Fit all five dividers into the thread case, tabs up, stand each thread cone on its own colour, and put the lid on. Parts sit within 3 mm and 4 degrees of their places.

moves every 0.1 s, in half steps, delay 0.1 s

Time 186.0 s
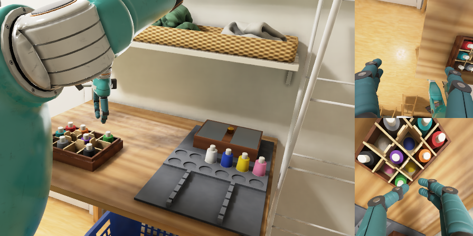C523 R447598477497599512459488590018t500481645i512517646m488517646e494498428 L355575489500600500596500473126t500575645i512426647m488426647e299494445

R610500479496500499500e574498454
R610500477e568498453
R608502477496500499500e563502452
R608498479496500499500e557502451
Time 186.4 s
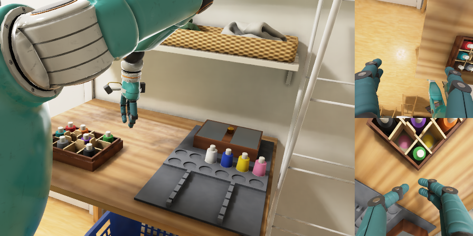C523 R471598472497600509459490591019t500481645i512517646m488517646e510497418 L355575488500600500596500473126t500575645i512426647m488426647e299494445

R608500479e553506451
R608500479498500498500e549506450
R608500479496500499500e543508453
R608498479e539508453
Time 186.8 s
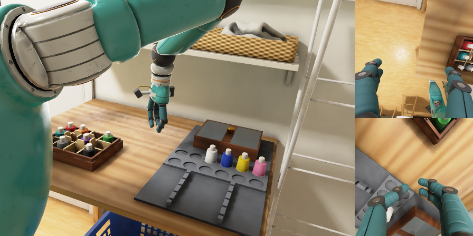C523 R494598467498600507459493591019t500481645i512517646m488517646e522498407 L355575488500600500596500473126t500575645i512426647m488426647e299494445

R608504479496500499500e534512458
R606500479
R604502480498500498500
R596508481
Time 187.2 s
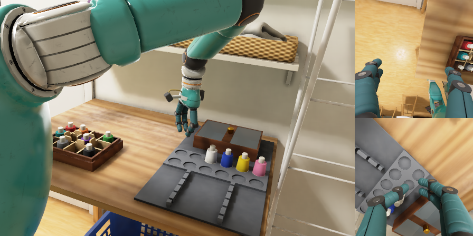C523 R517598463498600504459495591019t500481645i512517646m488517646e530501397 L355575489500600500596500473126t500575645i512426647m488426647e299493445

R583510485
R563516488e509512491
R539524492
R520522497
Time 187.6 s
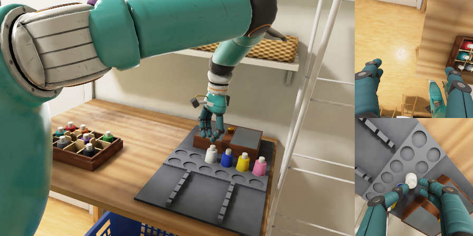C523 R535600459498600504459496591019t500481645i512517646m488517646e534504392 L355575488500600500596500473126t500575645i512426647m488426647e299494445

hold
hold
R498500500
hold
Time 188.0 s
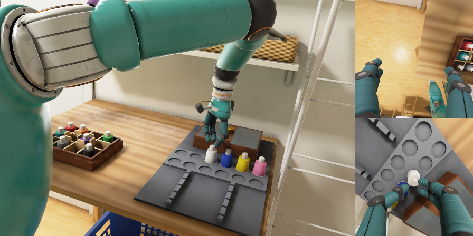C523 R538603458498600504459496591019t500481645i512517646m488517646e534506393 L355575488500600500596500473126t500575645i512426647m488426647e299494445

hold
R498514500
R498528498
R500528498
R500520500
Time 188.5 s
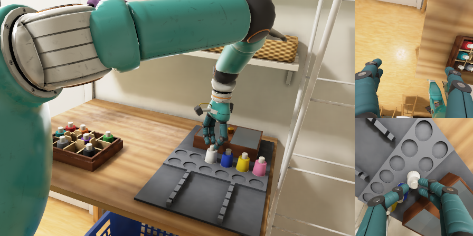C523 R538606458498600503459496591019t500481645i512517646m488517646e534508393 L355575488500600500596500473126t500575645i512426647m488426647e299494445

R500510500
hold
Rt500500501m500501501
hold
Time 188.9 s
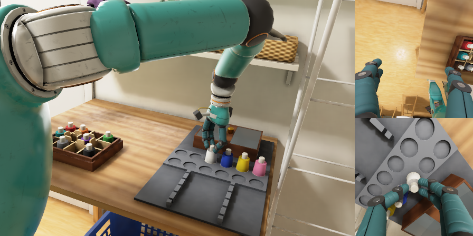C523 R538609458498600504459496591019t500481645i512517646m488517646e534509394 L355575488500600500596500473126t500575645i512426647m488426647e299494445

Rt500503501i500497501m500497501
Rt500505500i500496500m500496500
Rt500506500i500495500m500495500
Rt500501500i500500499m500495500
Ri500500499m500496500
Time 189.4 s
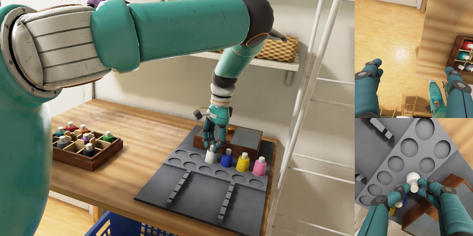C523 R538608458498600504459496591013t500485646i512516647m488513646e534509394 L355575488500600500596500473126t500575645i512426647m488426647e299494445

Rt500502499i500498499m500501500
Rt500506498i500496499m500498499
Rt500510496i500493498m500496498
R500500500t500511496i500493498m500493498
R500484500m500492497
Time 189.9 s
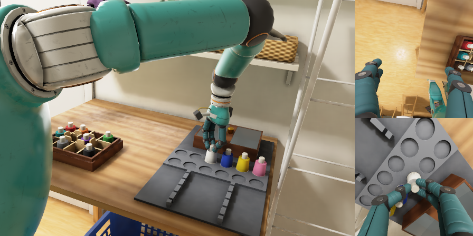C523 R538608458498600504459496591008t500487645i512511645m488513646e534509394 L355575488500600500596500473126t500575645i512426647m488426647e299494445

R500464500
R496442501m500491497
R488430500e498460486
R465428499
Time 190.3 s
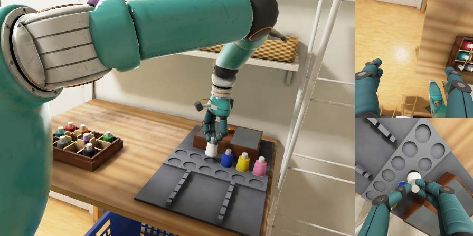C523 R537598458498600504459496591007t500487645i512511645m488513646e534503391 L355575488500600500596500473126t500575645i512426647m488426647e299494445

R439438497
R416464493
R400484493
R394496492498500500500e483480521
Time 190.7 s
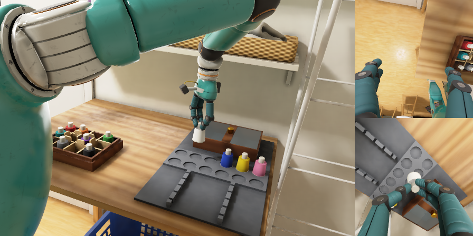C523 R523589457499600504459496591007t500487645i512511645m488513646e533497389 L355575488500600500596500473126t500575645i512426647m488426647e299494445

R394500492e478482530
R394500492e475484534
R396500492e471482537
R394500492e468486541
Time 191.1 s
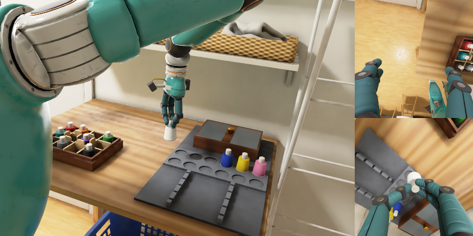C523 R500589455499600503459497591007t500487645i512511645m488513646e529493394 L355575489500600500596500473126t500575645i512426647m488426647e299493445

R396500492e464488544
R394498492e457484547
R394502492e451490552
R394500492e447488551
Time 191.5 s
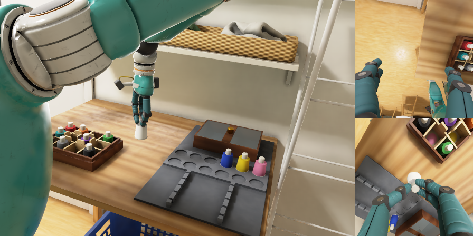C523 R474589453499600503459497591007t500487645i512511645m488513646e518490407 L355575488500600500596500473126t500575645i512426647m488426647e299494445

R394498492e441492552
R396500492e435492551
R396502492e431494549
R400500493e430496545
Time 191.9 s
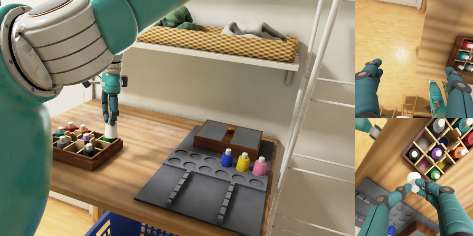C523 R454589452499600503459497591007t500487645i512511645m488513646e508488415 L355575488500600500596500473126t500575645i512426647m488426647e299493445

R406502494e432502541
R418502495e438502532
R433504496e447502524
R453512497
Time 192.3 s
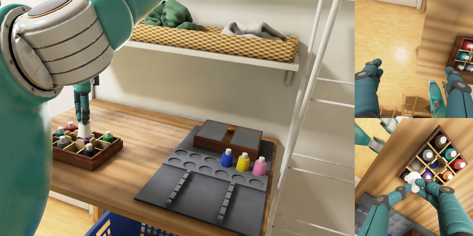C523 R435589451499600503459497591007t500487645i512511645m488513646e493488424 L355575489500600500596500473126t500575645i512426647m488426647e299493445

R471516496
R486508500
hold
hold
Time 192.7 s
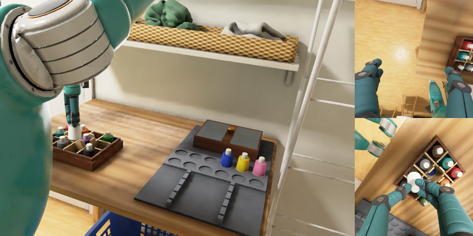C523 R429591450499600503459497591007t500487645i512511645m488513646e487489427 L355575489500600500596500473126t500575645i512426647m488426647e299494445

hold
hold
R500514500502502500500
R500530502504502497500
R500544502
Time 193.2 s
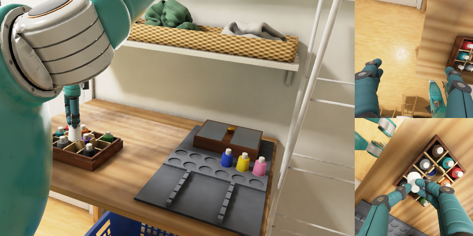C523 R429593450499600504460496591007t500487645i512511645m488513646e486490428 L355575488500600500596500473126t500575645i512426647m488426647e299493445

R500550502
R502556498e484530515
R500552498
R500538500
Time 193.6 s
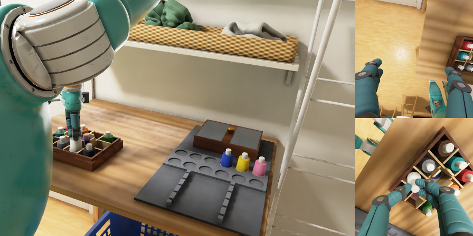C523 R430604451500600505460496591007t500487645i512511645m488513646e483496431 L355575489500600500596500473126t500575645i512426647m488426647e299493445

R500524500
R500512500
hold
Rt500508497i500496498
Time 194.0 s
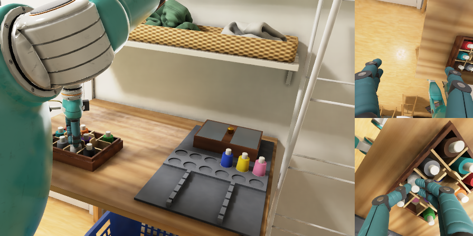C523 R429609451500600505460496591007t500487645i512511645m488513646e482500432 L355575488500600500596500473126t500575645i512426647m488426647e299493445

hold
Rt500506498i500497499m500493498
Rt500502499i500499500m500498499
Rt500499500i500501500m500501500
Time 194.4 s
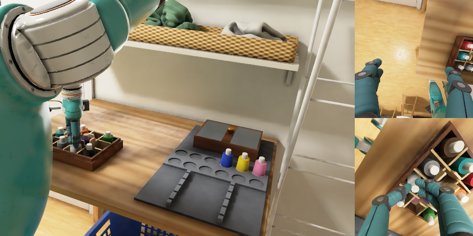C523 R429609451500600505460496591007t500487645i512510645m488512646e482500432 L355575488500600500596500473126t500575645i512426647m488426647e299493445

Rt500498500i500503500m500503500
Rt500497500i500504500m500504500
Rt500497500
Rt500497500
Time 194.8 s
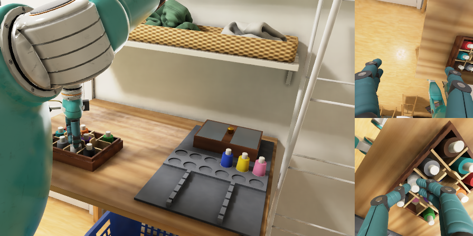C523 R429609451500600505460496591014t500484646i512514645m488516646e482500432 L355575488500600500596500473126t500575645i512426647m488426647e299493445

Rm500501500
R500496500
R500480500
R506462501
R528456500i500501501
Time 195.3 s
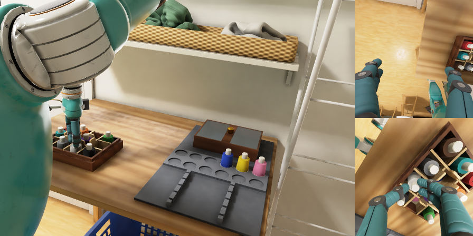C523 R429607451500600505460495591017t500482646i512515645m488517646e482499432 L355575489500600500596500473126t500575645i512426647m488426647e299493445

R555460502i500502501
R581474501i500502501e567474465
R600486503e577482460
R606494502i500501500e580490455
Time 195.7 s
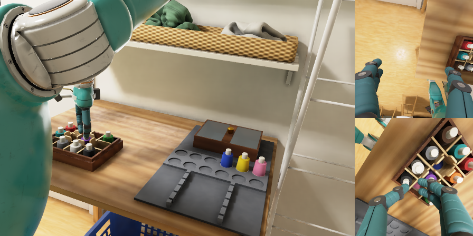C523 R440599451500600505460495591017t500482646i512516646m488517646e493492426 L355575488500600500596500473126t500575645i512426647m488426647e299493445

R606498502i500501500e577498451
R608498503e573500448
R608500503e569504447
R606504502498500500500e563508448
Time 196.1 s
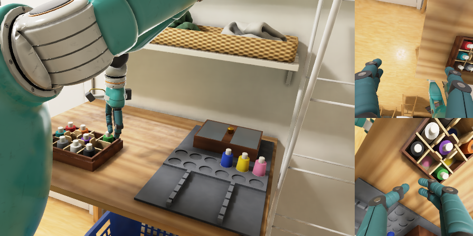C523 R463598452500600505459495591018t500482646i512517646m488517646e510491416 L355575489500600500596500473126t500575645i512426647m488426647e299493445

R608500503e558506444
R606498502e559516440
R608500501e559528438
R608500503500500500500e548520442
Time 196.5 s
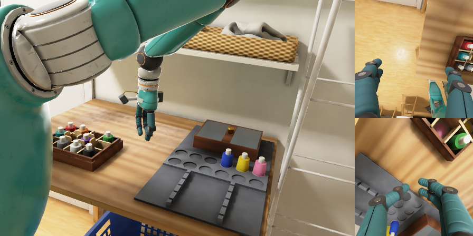C523 R489598452499600504459496591018t500482646i512517646m488517646e526496400 L355575488500600500596500473126t500575645i512426647m488426647e299494445

R606500504
R606502504
R606502504
R608500503
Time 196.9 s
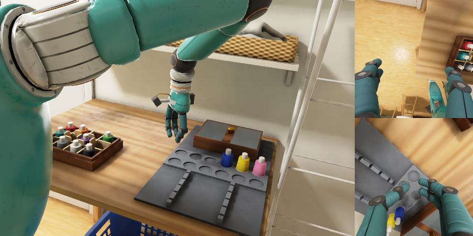C523 R510598453499600504460496591018t500482646i512517646m488517646e532498392 L355575488500600500596500473126t500575645i512426647m488426647e299493445

R608500503498500500500e513514480
R606502502e508512489
R600504503
R587510501
